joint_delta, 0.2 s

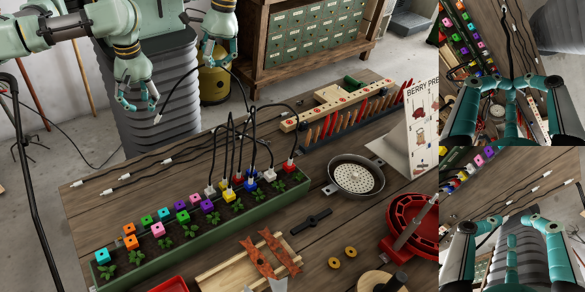R joints 103 39 -88 119 -111 111 16, 411 -143 290, -2 5 -100, -87 -49 -1, 38, tips 0 -27 147, 23 14 147, -23 14 146. L joints 106 30 -82 109 -104 107 -128, 433 60 354, 0 -20 -98, -100 -9 2, 1, tips 0 11 132, 6 -4 132, -5 -6 131. Torso joints 372. Base. Camera 1109 -311 802, -62 36 -70, 50 86 0

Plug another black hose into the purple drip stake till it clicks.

R502404483471480542626499i500500500m500500500 L500500500500500500500499t500493496i493505494m506506494 B500500500
